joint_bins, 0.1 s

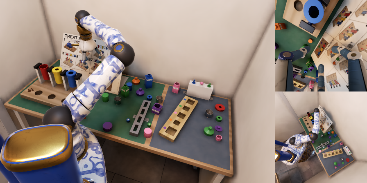R joints -115 -64 -84 93 -66 92 61, 529 -130 210, 5 -3 -100, 86 -51 6, 66, tips 0 -41 147, 35 20 147, -35 20 146. Torso joints 532. Base. Camera -459 -134 838, 73 -21 -66, -23 -97 5

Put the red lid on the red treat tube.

127 128 128 127 128 128 128 119 128 128 128 128 128 128 128 128 128 128 122 111 122
